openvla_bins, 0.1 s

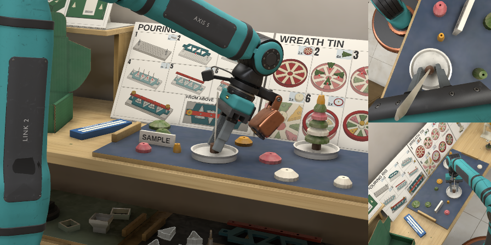R 72 48 1392, -42 90 14, -21 -25 94, 31. Camera 432, 4 -97 -25

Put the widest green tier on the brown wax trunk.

128 114 124 128 128 128 72
